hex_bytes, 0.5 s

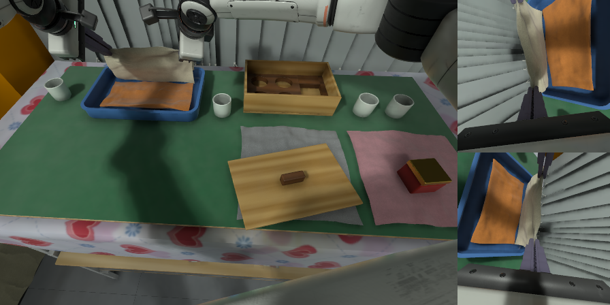R -122 322 583, -31 70 65, 4 -67 74, 2. L -336 325 592, 3 74 67, -5 67 -74, 3. Base. Head -12 53. Camera 461, 0 80 60, 100 0 0

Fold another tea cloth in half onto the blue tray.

83468276489B7FA83BFFF7F898376375E7FD7FFF8B800800800800800
